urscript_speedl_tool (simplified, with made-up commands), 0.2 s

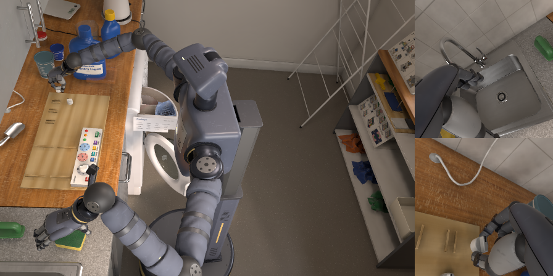R -531 1362 1393, 0 100 0, -95 0 32, 10, tips 15 28 124, 15 64 125, 6 44 64, -10 41 57, -22 41 52. L -253 1029 497, 0 100 0, 99 0 17, 96, tips 15 12 123, 21 -106 124, 4 -106 125, -13 -107 122, -28 -104 102. Base. Camera 1431, 10 76 65, 99 -13 0

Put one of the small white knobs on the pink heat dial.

right: speedl(in_tool([0.127, -0.128, -0.044, -0.01, 0.00, 0.09]), a=5)
right: rq_move(255)
right: set_thumb([0.000, 0.000, 0.000])
right: set_index([0.000, 0.000, 0.000])
right: set_middle([0.000, 0.000, 0.000])
right: set_ring([0.000, 0.000, 0.000])
right: set_little([0.000, 0.000, 0.000])
left: speedl(in_tool([0.000, 0.000, 0.000, 0.00, 0.00, 0.00]), a=5)
left: rq_move(0)
left: set_thumb([0.000, 0.000, 0.000])
left: set_index([0.000, 0.000, 0.000])
left: set_middle([0.000, 0.000, 0.000])
left: set_ring([0.000, 0.000, 0.000])
left: set_little([0.000, 0.000, 0.000])
set_base([0.000, 0.000, 0.00])
